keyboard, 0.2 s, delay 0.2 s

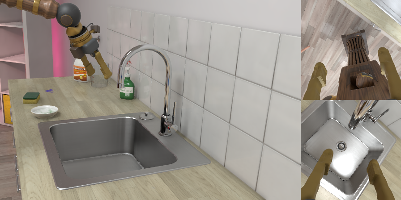R -159 250 1087, 37 87 33, 75 -7 -66, 69. L -641 85 1193, 0 100 0, 95 0 -32, 100. Camera 1439, 1 30 95, 100 -4 0

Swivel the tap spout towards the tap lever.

R> d19 f8 w20 i4 e3 l3 x3
